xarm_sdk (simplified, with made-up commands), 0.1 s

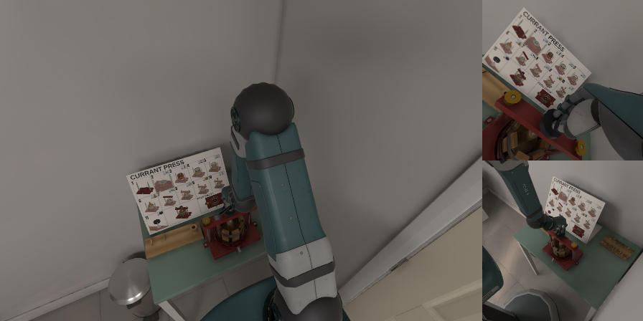R 486 -3 238, 2 0 -100, 100 -4 2, 5, tips 15 37 124, 24 57 125, 6 57 125. Base. Camera 14 143 1014, 64 -26 -72, -38 -93 0
arm.set_servo_cartesian([486.3, -2.8, 237.8, 179.0, 0.0, 87.5])
arm.set_gripper_position(40)
arm.move_thumb(15.4, 37.1, 123.9)
arm.move_index(24.1, 56.7, 125.1)
arm.move_middle(6.3, 56.5, 125.2)
base.move(0.0, 0.0, 0.0)

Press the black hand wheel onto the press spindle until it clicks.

arm.set_servo_cartesian([484.0, -3.1, 230.8, 177.8, 0.0, 87.5])
arm.set_gripper_position(41)
arm.move_thumb(15.5, 36.8, 124.0)
arm.move_index(23.5, 56.6, 124.8)
arm.move_middle(6.5, 56.4, 125.0)
base.move(0.1, 0.0, 0.0)
